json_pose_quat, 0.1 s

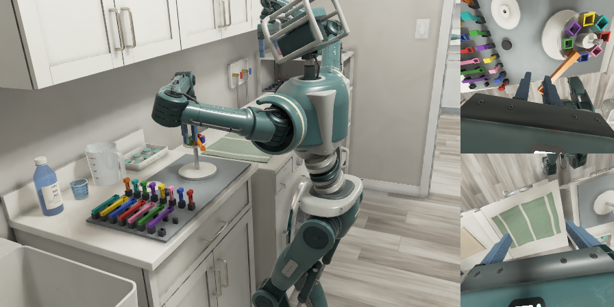R 346 -331 418, 0 0 -100, 0 100 0, 110. L 395 193 196, 0 0 -100, -31 -95 0, 26. Base. Camera -471 1254 680, 51 -77 -37, -85 -53 -6
{"right": {"position": [0.346, -0.331, 0.418], "rotation": [0.000, 0.000, -1.000, -0.001], "gripper": 0.110}, "left": {"position": [0.395, 0.193, 0.196], "rotation": [0.001, 0.988, -0.156, -0.001], "gripper": 0.026}, "base": [0.000, 0.000, 0.000]}

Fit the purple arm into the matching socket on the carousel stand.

{"right": {"position": [0.346, -0.331, 0.419]}, "left": {"position": [0.381, 0.251, 0.196], "rotation": [0.001, 0.999, 0.041, -0.001]}}
